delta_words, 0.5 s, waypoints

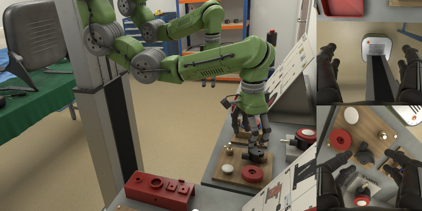R 229 439 644, -1 100 0, -23 -1 97, 63, tips 18 -41 147, 18 38 147, -18 38 147, -18 -38 147. L 188 368 984, 0 100 0, -42 0 -91, 126, tips 18 74 147, 18 -74 147, -18 -74 147, -18 74 147. Base. Camera 536, -5 43 90, 99 11 0

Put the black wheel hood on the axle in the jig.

R right 46 down 18 away 8 ccw 8 tipright 1 close 5t500504500i500499500m500499500r500501500 L right 0 tipaway 0 B500500500
